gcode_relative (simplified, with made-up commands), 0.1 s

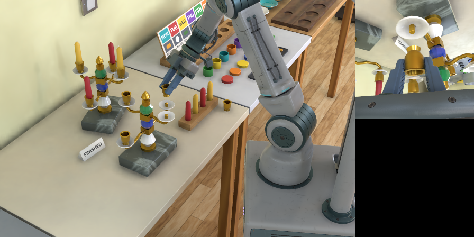R 439 -258 208, 52 40 -75, -60 80 0, 27. Base. Camera 233 1152 1153, 9 -79 -60, -99 -11 -1

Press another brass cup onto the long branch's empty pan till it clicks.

G91 G1 X0.0 Y0.8 Z-7.3 A0.0 B-0.5 C0.0 S16.7
